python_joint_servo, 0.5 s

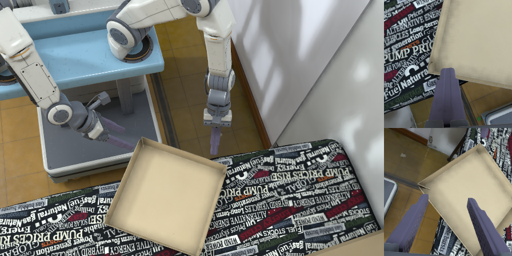R joints -30 21 138 102 28 6, 557 105 182, 12 60 -79, 94 19 29, 62. L joints 44 34 134 103 29 17, 630 367 114, 53 -13 -84, -31 -95 -5, 0. Torso joints 660. Camera 1038 101 1247, -40 17 -90, 26 96 7
right.servo_j([-0.523, 0.366, 2.416, 1.782, 0.495, 0.108])
right.gripper.move(0.062)
left.servo_j([0.771, 0.586, 2.344, 1.801, 0.500, 0.297])
left.gripper.move(0.000)
torso.move(0.660)

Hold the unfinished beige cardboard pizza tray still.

right.servo_j([-0.678, 0.520, 2.315, 1.667, 0.323, -0.030])
left.servo_j([0.489, 0.649, 2.238, 1.789, 0.320, 0.548])
